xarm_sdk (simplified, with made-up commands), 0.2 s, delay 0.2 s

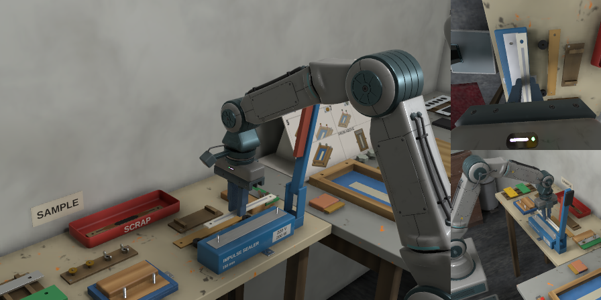R 560 48 100, 1 0 -100, 99 13 1, 17. Camera -312 742 727, 73 -55 -40, -59 -81 3
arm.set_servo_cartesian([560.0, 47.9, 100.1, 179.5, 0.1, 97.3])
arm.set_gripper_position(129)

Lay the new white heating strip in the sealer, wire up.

arm.set_servo_cartesian([537.2, 43.2, 88.7, 179.9, 0.1, 97.3])
arm.set_gripper_position(0)
